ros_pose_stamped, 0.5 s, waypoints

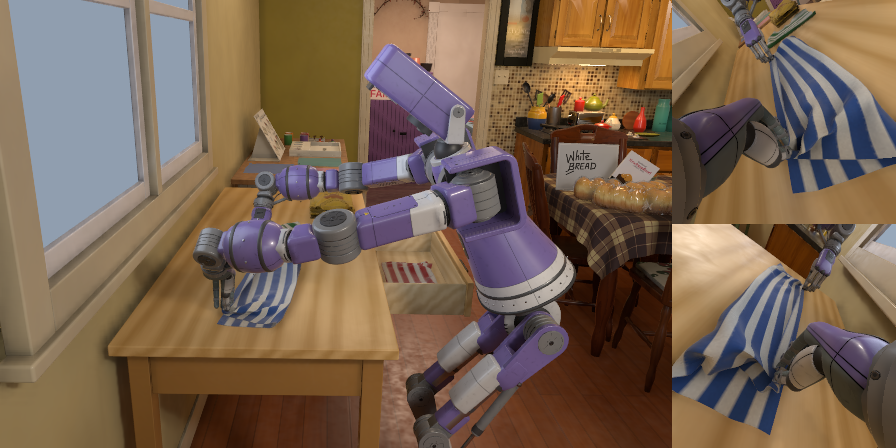R 599 -315 824, -1 0 -100, 17 99 0, 0, tips 17 42 123, 20 57 125, 4 56 124, -13 52 122. L 642 89 825, 0 0 -100, -5 100 0, 0, tips 16 -44 122, 21 -59 125, 4 -58 124, -13 -55 122. Base. Camera 387 1363 1450, -1 -95 -30, -100 0 2
right_pose: {position: {x: 0.5992, y: -0.3154, z: 0.8242}, orientation: {x: -0.084, y: -0.996, z: 0.000, w: 0.003}}
right_gripper: {position: 0.0000}
right_thumb: {thumb_x: 0.0166, thumb_y: 0.0419, thumb_z: 0.1230}
right_index: {index_x: 0.0205, index_y: 0.0573, index_z: 0.1251}
right_middle: {middle_x: 0.0039, middle_y: 0.0556, middle_z: 0.1243}
right_ring: {ring_x: -0.0126, ring_y: 0.0522, ring_z: 0.1218}
left_pose: {position: {x: 0.6418, y: 0.0894, z: 0.8250}, orientation: {x: -0.025, y: 1.000, z: -0.001, w: 0.001}}
left_gripper: {position: 0.0000}
left_thumb: {thumb_x: 0.0160, thumb_y: -0.0438, thumb_z: 0.1218}
left_index: {index_x: 0.0207, index_y: -0.0593, index_z: 0.1253}
left_middle: {middle_x: 0.0037, middle_y: -0.0582, middle_z: 0.1239}
left_ring: {ring_x: -0.0125, ring_y: -0.0547, ring_z: 0.1216}
base: {forward: 0.0000, left: 0.0000, turn_left: 0.000}

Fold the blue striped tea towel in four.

right_pose: {position: {x: 0.5983, y: -0.3273, z: 0.8228}, orientation: {x: -0.079, y: -0.997, z: 0.000, w: -0.002}}
right_gripper: {position: 0.0182}
right_thumb: {thumb_x: 0.0152, thumb_y: 0.0316, thumb_z: 0.1247}
right_index: {index_x: 0.0210, index_y: 0.0621, index_z: 0.1253}
right_middle: {middle_x: 0.0039, middle_y: 0.0620, middle_z: 0.1253}
right_ring: {ring_x: -0.0126, ring_y: 0.0626, ring_z: 0.1218}
left_pose: {position: {x: 0.6405, y: 0.1010, z: 0.8235}, orientation: {x: -0.020, y: 1.000, z: -0.001, w: 0.001}}
left_gripper: {position: 0.0211}
left_thumb: {thumb_x: 0.0151, thumb_y: -0.0293, thumb_z: 0.1246}
left_index: {index_x: 0.0207, index_y: -0.0638, index_z: 0.1251}
left_middle: {middle_x: 0.0037, middle_y: -0.0636, middle_z: 0.1248}
left_ring: {ring_x: -0.0125, ring_y: -0.0637, ring_z: 0.1216}
base: {forward: -0.0002, left: 0.0000, turn_left: 0.000}
